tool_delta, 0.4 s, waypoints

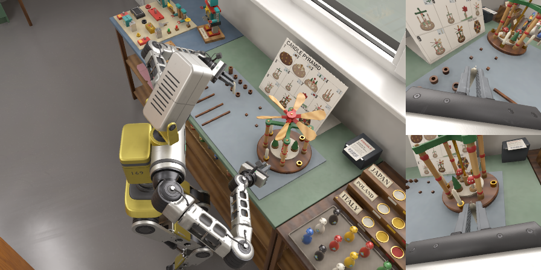R 211 1392 933, 61 42 67, 74 0 -67, 13. L 96 1388 1434, 79 42 -44, -49 0 -87, 13. Base. Camera 1508, -3 78 62, 100 4 0

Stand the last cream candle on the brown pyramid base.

R540570581513499494495 L500500500500500500495 B500500500
